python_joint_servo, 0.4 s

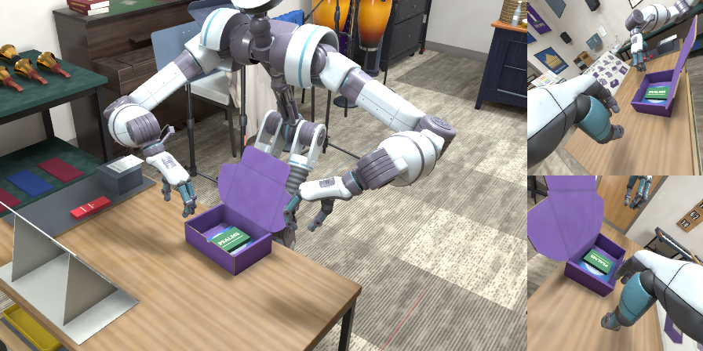R joints 82 27 -56 102 73 -74 -18, 678 70 925, 1 1 -100, 19 98 1, 88, tips 21 4 153, 30 112 155, 6 112 154. L joints 44 72 -5 95 114 -70 -53, 657 500 1020, 14 -22 -97, -54 80 -26, 30, tips 21 -33 153, 30 -83 154, 6 -83 155. Torso joints 445. Base. Camera 1652 1006 1841, -72 -46 -52, -55 83 2
right.servo_j([1.423, 0.468, -0.977, 1.782, 1.270, -1.299, -0.318])
right.gripper.move(0.088)
right.move_thumb(0.021, 0.004, 0.153)
right.move_index(0.030, 0.112, 0.155)
right.move_middle(0.006, 0.112, 0.154)
left.servo_j([0.759, 1.258, -0.093, 1.652, 1.988, -1.215, -0.923])
left.gripper.move(0.030)
left.move_thumb(0.021, -0.033, 0.153)
left.move_index(0.030, -0.083, 0.154)
left.move_middle(0.006, -0.083, 0.155)
torso.move(0.445)
base.move(0.000, 0.000, 0.000)

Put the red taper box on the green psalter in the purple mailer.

right.servo_j([1.402, 0.600, -0.904, 1.763, 1.387, -1.323, -0.476])
right.move_middle(0.006, 0.113, 0.154)
left.servo_j([0.762, 1.258, -0.095, 1.651, 1.986, -1.216, -0.922])
left.move_thumb(0.022, -0.033, 0.153)
left.move_middle(0.006, -0.084, 0.155)
